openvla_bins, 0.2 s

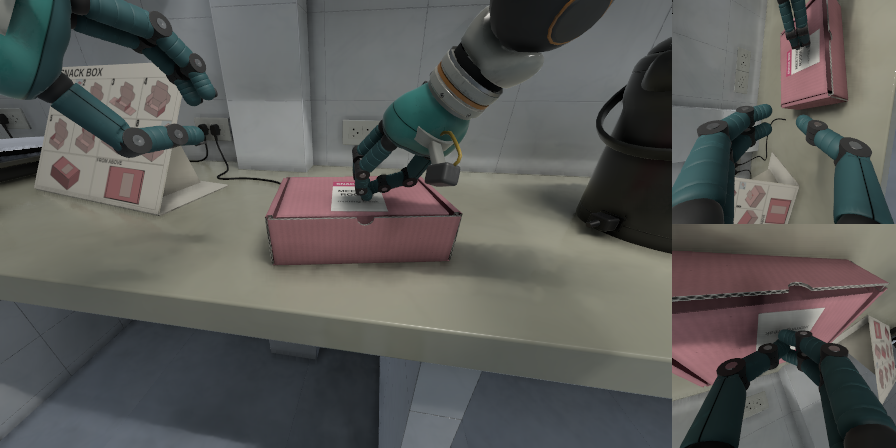R 47 -52 357, -42 45 78, -91 -17 -39, 0, tips 0 -2 143, 12 2 145, -12 3 145. L -139 -108 244, 49 13 86, -3 99 -13, 26, tips 0 22 146, 12 -21 147, -12 -21 146. Base. Head -3 27. Camera 214, 0 -89 -46

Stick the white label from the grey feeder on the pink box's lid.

128 133 130 128 128 128 1 128 128 128 128 128 128 128 128 128 128 128 128 128 128 128 53 128 128 128 128 128 128 128 128 128 128 128 128 128 128
